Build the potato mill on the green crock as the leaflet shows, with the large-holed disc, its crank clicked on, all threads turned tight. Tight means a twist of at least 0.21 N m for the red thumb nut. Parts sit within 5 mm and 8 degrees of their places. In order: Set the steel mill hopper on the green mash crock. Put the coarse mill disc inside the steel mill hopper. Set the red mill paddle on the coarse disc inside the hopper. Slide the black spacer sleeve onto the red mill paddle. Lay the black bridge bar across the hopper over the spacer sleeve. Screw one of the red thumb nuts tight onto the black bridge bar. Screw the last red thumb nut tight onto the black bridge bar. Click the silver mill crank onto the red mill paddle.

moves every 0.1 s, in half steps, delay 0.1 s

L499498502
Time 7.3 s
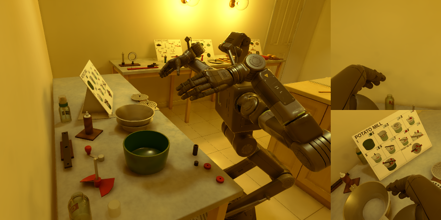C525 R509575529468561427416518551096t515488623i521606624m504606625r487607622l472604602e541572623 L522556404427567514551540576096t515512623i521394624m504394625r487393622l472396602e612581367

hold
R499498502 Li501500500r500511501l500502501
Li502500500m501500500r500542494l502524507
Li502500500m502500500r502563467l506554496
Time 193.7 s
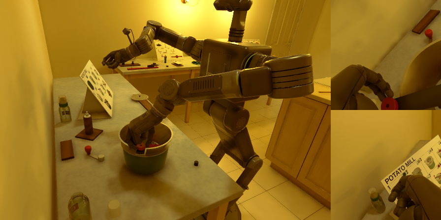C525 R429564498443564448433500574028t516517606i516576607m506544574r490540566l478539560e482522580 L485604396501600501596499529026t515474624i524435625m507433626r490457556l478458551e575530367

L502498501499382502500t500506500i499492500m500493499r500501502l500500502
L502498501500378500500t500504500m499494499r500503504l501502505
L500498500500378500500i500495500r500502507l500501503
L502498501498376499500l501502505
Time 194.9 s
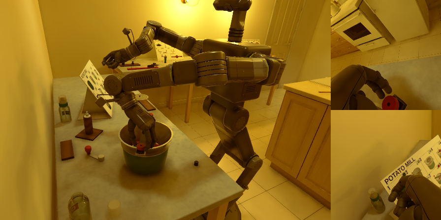C525 R428564499443564448433500574028t516517606i516576607m506544574r490540566l478539560e482522581 L485604396500600500407500538038t515480624i524427625m506427625r490459566l479460559e536536396

L504498498500378500500
L504498498500378500500
L505498496500378500500
L506500499499376502500e545504436
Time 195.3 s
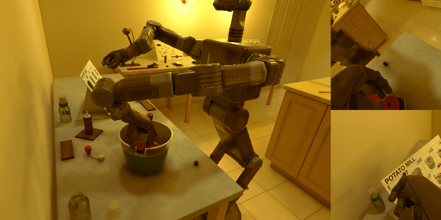C525 R428564499443564448433500574028t516517606i516576607m506544574r490540566l478539560e482522581 L485604396500600500409500458038t515480624i524427625m506427625r490459566l479460559e534544398

L504498498499376502500
L506498499500376500500
L504496498502376501500t500496500i500503500m500503500
L504496501500378503500t500495500i500505500m500504500
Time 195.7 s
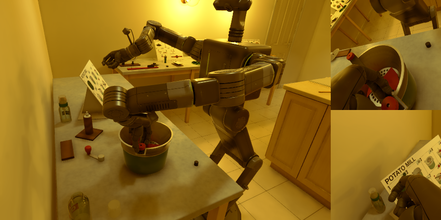C525 R428564499443564448433500574028t516517606i516576607m506544574r490540566l478539560e482522581 L485604396501600500470500405038t515480624i524427625m506427625r490459566l479460559e546544384

L502496501500386503500t500495500i500505500m500504500
L503496502500428503500t500496500i500505500m500504500
Lt500496500i500505500m500504500
Lt500496500i500505500m500504500
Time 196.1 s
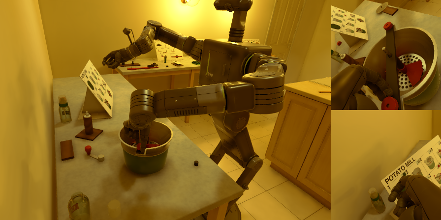C525 R429563498443564448433500574028t516517606i516576607m506544574r490540566l478539560e482522581 L485604396500600500533500405026t515474624i524433625m506432625r490459566l479460559e564541370

L500500503500510500500t500501500i500505500m500499500
L502500501500550500500t500494498i499502499m500501499
L503500500500594500500t501485496i499505498m500505498r500500498l500500498
L503500500500618500500t501479494i499508497m500509497r500500497
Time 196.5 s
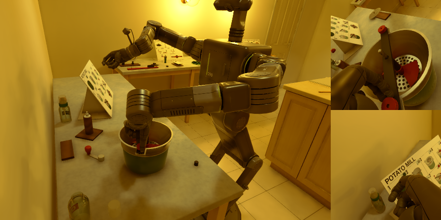C525 R429563498443564448433500574028t516517606i516576607m506544574r490540566l478539560e482522580 L485604396500600500514500401023t516473624i524436625m506433625r490459565l479460559e562542372

L500498503500626500500t501480494i499510497m500510497l501500497
L500498503499624502500t500481494r500500497
L502498504500624500500r500500497l501499498
L503498502498626499500t499481494l500500498
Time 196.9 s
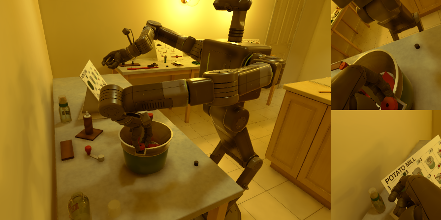C525 R428564498443564448433500574028t516517606i516576607m506544574r490540566l478539560e482522580 L485604396499600500446500416020t517470624i524436625m506434625r490459562l479460556e543545387

L503498502498626499500i498508498r500500497l500500498
L503498502498626499500e478468533
L503498502498626499500t498481494m500508497r500499497l500499498
L503498502498626499500
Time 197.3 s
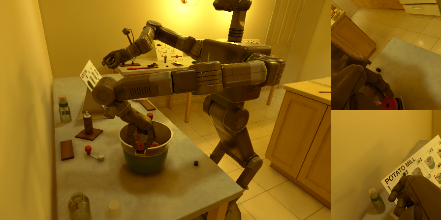C525 R428564499443564448433500574028t516517606i516576607m506544574r490540566l478539560e482522581 L485604396499600500401499484020t517471624i523436625m506435625r490459559l479460554e534542398

L503498502500626500500
L503498502500628500500r499499499l500499498
L504498501500626500500
L504498501500626500500
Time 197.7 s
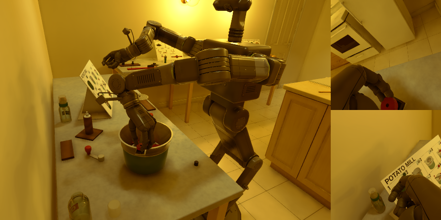C525 R428564499443564448433500574028t516517606i516576607m506544574r490540566l478539560e483523581 L484604396500600500429500570020t517471624i523436625m506434625r490458557l478459552e537533395

L504498501500626500500
L504498501500626500500
L504498501500624500500t497481494r500499499
L503498500499626502500e577474443
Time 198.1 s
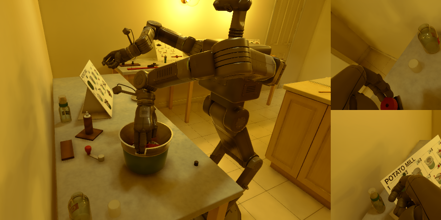C525 R428564499443564448433500574028t516517606i516576607m506544574r490540566l478539560e482523581 L484604396500600500503500600020t516470624i523436625m506434625r490458557l478458551e547526386

L503498500499626502500
L506498499500622500500
L506498499500618500500e594520441
L504498498500608503500
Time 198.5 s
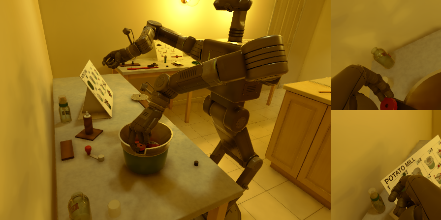C525 R429564499443564448433500574028t516517606i516576607m506544574r490540566l478539560e482522581 L485604397501600500576499565020t514471624i523437625m506434625r490457556l478458551e562522375

L504498498500598503500
L504498498500582503500
L501498498499550502500
L501498498
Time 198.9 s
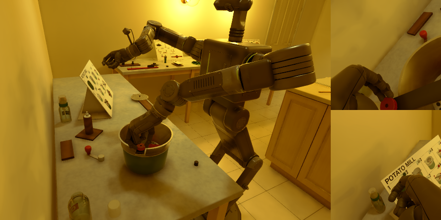C525 R429564499443564448433500574028t516517606i516576607m506544574r490540566l478539560e482522580 L485604397500600500600500510020t514471624i523437625m506434625r490457556l478458551e575525368

L501498498500504500500t500481493m499510496
Lt500484495i500506498m499509497
Lt500487496i500504498m500507497
Lt500488497
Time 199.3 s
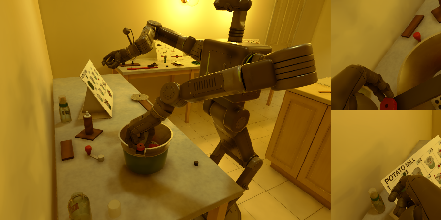C525 R428564499443564448433500574028t516517606i516576607m506544574r490540566l478539560e482522580 L485604396500600500600500506021t514471624i524437625m506434625r490457556l478458551e575525368

Lt500494499i499502500m500503499
Lt499500500i499500500m499500500e506510495
L504498501500476500500t500501500i499499500m499499500e500532493
L503500500500438500500t500501500i500498500m500498500e490548493
L503498500500406500500t500502500i500498500m500498500
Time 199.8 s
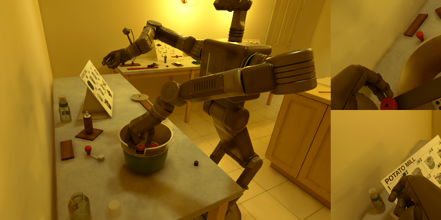C525 R428564499443564448433500574028t516517606i516576607m506544574r490540566l478539560e482522580 L485604396500600500599500515024t514473624i523435625m505432625r490457556l478458551e576527367

L500498500500390500500t500504500i500497500m500497500
L500496500500380500500t500507500i500492500m500494500r500502504l500501504
L502498501500378500500t501505500i500493500m501496500r500501504l500501503
L502498501498378499500i500496500r500502507l501502506
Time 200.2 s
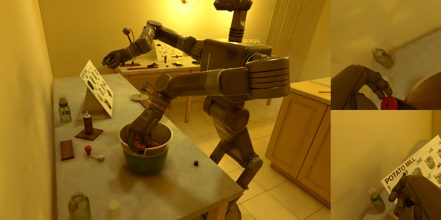C525 R429564498443564448433500574028t516517606i516576607m506544574r490540566l478539560e482522580 L485604396500600501562499578035t514478624i524429625m506427625r490458558l478459553e565532371

L502498501498376499500l500501503
L504500501498376499500r500501505l500500503e415514567
L504500501501374498500r500500502l500500502e423492573
L504498501501374498500r500500502e433484573
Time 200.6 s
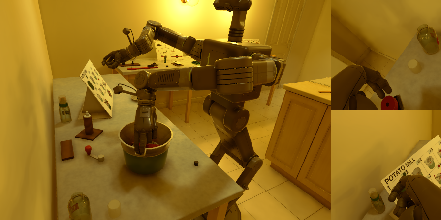C525 R428564499443564448433500574028t516517606i516576607m506544574r490540566l478539560e482522580 L485605396500600500484500599038t515479624i523427625m507426625r490460565l478460557e549535382

L503494500500376500500e441490569
L503496500498378499500l501500501
L502498497500378500500
L504500498500378500500
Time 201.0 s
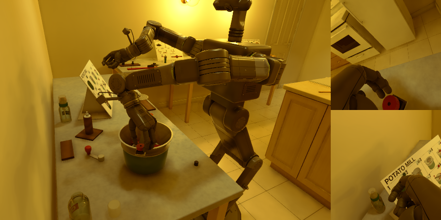C525 R428564499443564448433500574028t516517606i516576607m506544574r490540566l478539560e482522581 L485604396500600500416500554038t515480624i523427625m507426625r490460566l479461559e537534395

L504500498500376500500
L504498498500378500500
L504498498499378502500
L505498496499378502500
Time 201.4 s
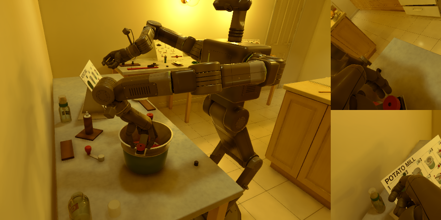C525 R428564499443564448433500574028t516517606i516576607m506544574r490540566l478539560e482522580 L485604396500600500403500474038t515480624i523427625m507426625r490460566l479460559e534543398

L506498499500378500500e549504437
L504498498502378501500
L504498498502376501500
L503496500500376503500t500496500i500503500m500503500
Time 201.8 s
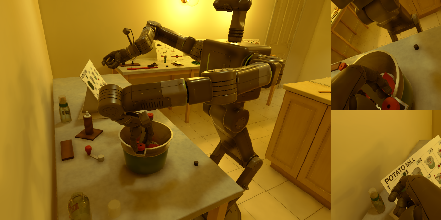C525 R428564499443564448433500574028t516517606i516576607m506544574r490540566l478539560e482523581 L485605396500600500454500411038t515480624i523427625m507426625r490460566l479460559e542544388

L504496501499376502500t500495500i500504500m500505500
L503496502500390503500t500495500i500504500
L503496502502432501500t500496500i500504500m500505500
Lt500501500i500504500m500505500
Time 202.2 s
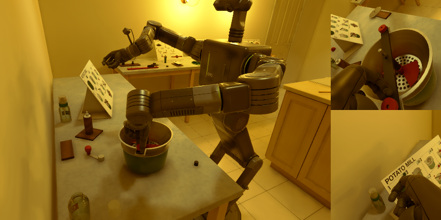C525 R429563498443564448433500574028t516517606i516576607m506544574r490540566l478539560e483523581 L485604396500600500529500404030t515475624i523431625m507431625r490460566l479460559e562542371

Lt500501500i500504500m500505500
L502500501499514502500i500504500m500505500
L503500500499554502500i500504500m500499500
L503500500499596502500i500505500
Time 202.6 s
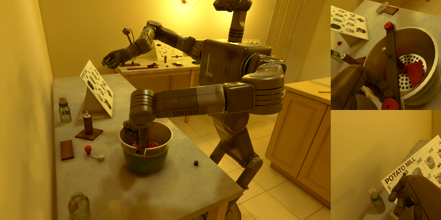C525 R428564498443564448433500574028t516517606i516576607m506544574r490540566l478539560e482523581 L485604396500600500531500405026t515477625i523435625m507435625r490460566l479460559e564542370

L503500500500620500500t500497500i500501500m500502500
L502498501500626500500t501489498i499503499m500507499r500500499l500500499
L502498501498624499500t501481495i499507497m499510497r500500497l500500497
L502498501498624499500t501478494i498511496m499510496
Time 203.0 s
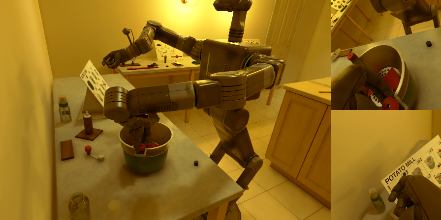C525 R428564498443564448433500574028t516517606i516576607m506544574r490540566l478539560e482523581 L485605396499600501452500412023t516474625i523436626m507437625r490460565l479460558e547545383

L504496501498624499500t501480494i499512496r500500497l501499498
L503496500498626499500t500479494i498513496m500510496r500500497l501499498e460478560
L503496500497624500500m500509496l501499498
L501496498497624500500i498513496r500500497l500500498
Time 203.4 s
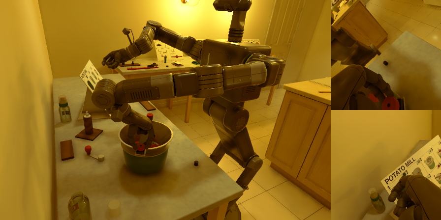C525 R428563499443564448433500574028t516517606i516576607m506544574r490540566l478539560e482523581 L485605396500600501403500476021t516473624i524437625m506439625r490460561l479459555e535544397

L503496500500626500500
L503496500500626500500r500499497l500500498
L503496500499626502500
L503496500499626502500
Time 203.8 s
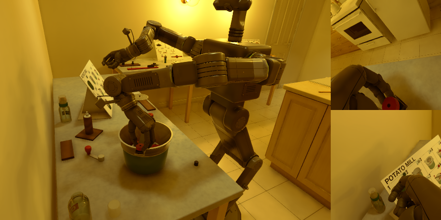C525 R428564499443564448433500574028t516517606i516576607m506544574r490540566l478539560e482522581 L485605396500600501417500556021t516473624i524437625m506439625r490459558l479459553e536536396

L502496501499624502500r500499498l500499499
L502496501500624500500e549454457
L502496501500624500500
L502496501500624500500t500479494r499499499l500500499
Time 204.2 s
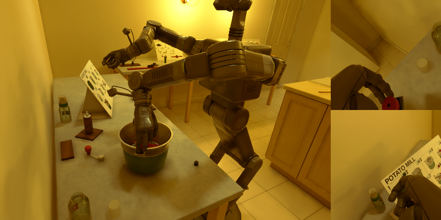C525 R428564499443564448433500574028t516517606i516576607m506544574r490540566l478539560e482522581 L485605396500600500486500599020t516473624i524436625m506438625r490458556l478458551e544527388

L503496502502624501500
L502496504502624501500
L504496505502622501500
L504496505500616503500e591516445
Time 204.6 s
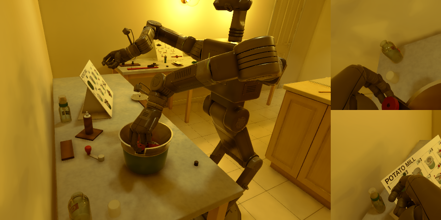C525 R428564498443564448433500574028t516517606i516576607m506544574r490540566l478539560e482522581 L485605396501600500563500578020t514473624i524436625m506438625r490458556l478458551e559523377

L504496505500608503500
L504496505502598501500
L502496504502578501500
L500496503503546502500
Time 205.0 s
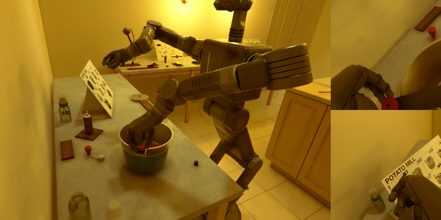C525 R429563498443564448433500574028t516517606i516576607m506544574r490540566l478539560e482522581 L485605396501600499598499518021t513473624i524437625m506438625r490458556l478458551e573525369

Lt503481494i498511496r500499500
Lt503484495i499509497m500508497
Lt503482495i499510497
Lt503483495i499509497
Lt501493499i499504499m500503499
L502496504500498500500t499500500i499500500m500499500e504514495
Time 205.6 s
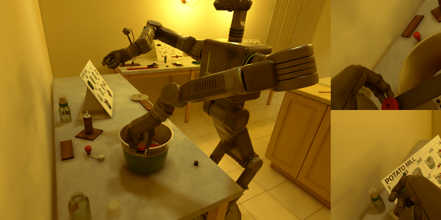C525 R429564498443564448433500574028t516517606i516576607m506544574r490540566l478539560e482522581 L485605396500600500600500505021t513474624i524437625m506438625r490457556l478458551e576525368

L502496504500470500500t500501500i499499500e498534493
L503498502500432500500t500501500i500498500m500498500
L502496501500400500500t501502500i500498500m500498500
L499498502500382500500t501504500i500495500m500496500
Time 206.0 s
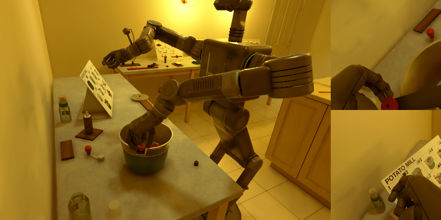C525 R429563498443564448433500574028t516517606i516576607m506544574r490540566l478539560e482522581 L485605396500600501595499532026t513476625i523435626m507434626r490457556l478458551e575529367

L498498499499374502500t501507500i500491500m500490499r500500503l500501501
L501498498497370500500t501504500m499490499r500502506l501502505
L501496498497370500500t501502500m500495500r501504505l501501504e402506564
L503498500498370499500r500502505l501501506
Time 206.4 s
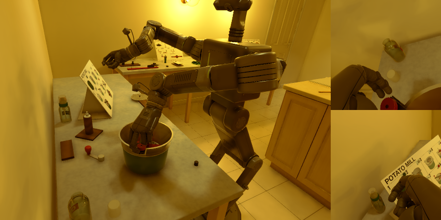C525 R428564499443564448433500574028t516517606i516576607m506544574r490540566l478539560e482522580 L485605396500600501540499592041t514481625i523426626m506424625r490458560l478460554e559531374

L503496500498372499500t501500500m500502500r500501505e421516566
L506498499498370499500m500501500r500499503l500501504e426512569
L504498498498370499500r500500502l500500502e433500573
L504498498500372500500e445506564
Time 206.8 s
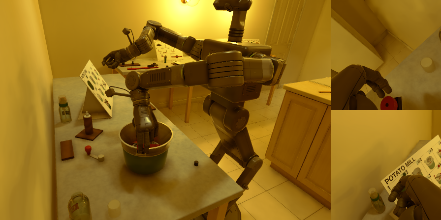C525 R428563499443564448433500574028t516517606i516576607m506544574r490540566l478539560e482522580 L485605396500600500456500590041t515481625i523426626m506425625r490460565l479461559e544533387

L503496500500374500500
L504496498500374500500
L504498498500372500500
L505500496500372500500
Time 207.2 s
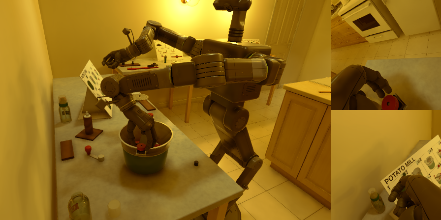C525 R428564499443564448433500574028t516517606i516576607m506544574r490540566l478539560e482522580 L485604396500600500403500525041t515481625i523426626m506425625r490460566l479461559e535537397

L506500499502374501500
L504498498500374500500
L504498498500372500500
L504498498500374500500
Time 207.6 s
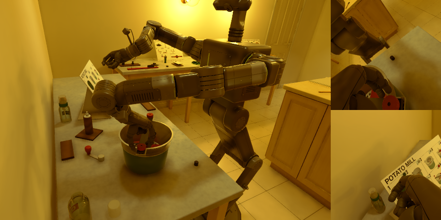C525 R428564499443564448433500574028t516517606i516576607m506544574r490540566l478539560e482522581 L485604396500600500418500443041t515481625i523426626m506425625r490460566l479461559e535544396

L507498498499374502500
L506498499499372502500
L503496500500370503500
L502496501500372503500
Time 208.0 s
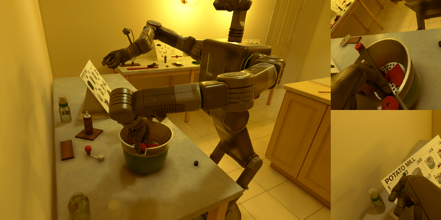C525 R428564498443564448433500574028t516517606i516576607m506544574r490540566l478539560e482522581 L485605396501600499490499401041t515481625i523426626m506425625r490460566l479461559e551545379

L503496502500390503500
L503496502500434503500
hold
hold
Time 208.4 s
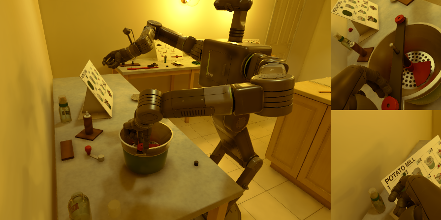C525 R429563498443564448433500574028t516517606i516576607m506544574r490540566l478539560e482522581 L485604396500600500549500413041t515481625i523426626m506425625r490460566l479461559e569542368

hold
hold
hold
L508498503t500495500i500505500m500505500
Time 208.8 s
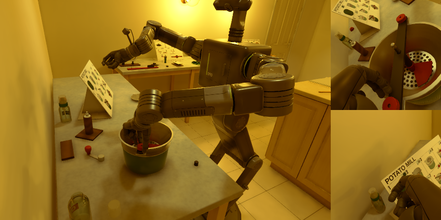C525 R428564498443564448433500574028t516517606i516576607m506544574r490540566l478539560e482522580 L485604396500600500549500413041t515481625i523426626m506425625r490460566l479461559e569541368

L510498503t500494500i500506500
Li500506500m500505500
Lt500495500i500506500m500505500
Lt500495500i500506500m500505500
